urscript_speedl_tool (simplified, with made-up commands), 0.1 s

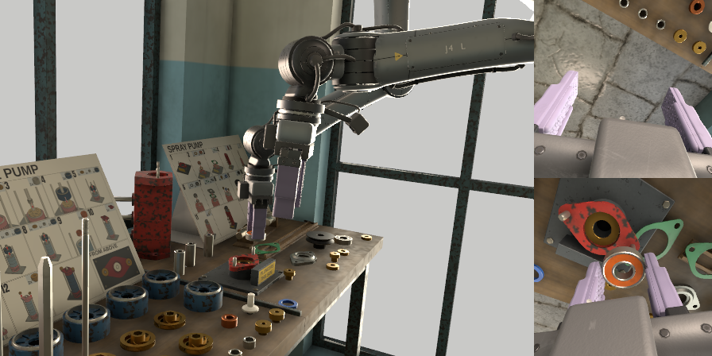R -4 345 1165, 0 100 0, -23 0 97, 46. L 43 178 752, -6 100 -6, 16 7 98, 94. Base. Camera 452, 1 18 98, 100 -7 0

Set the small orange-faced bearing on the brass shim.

right: speedl(in_tool([0.079, -0.053, 0.081, -0.03, -0.02, -0.27]), a=5)
right: rq_move(154)
left: speedl(in_tool([0.000, 0.000, 0.000, 0.00, 0.00, 0.00]), a=5)
left: rq_move(0)
set_base([0.000, 0.000, 0.00])
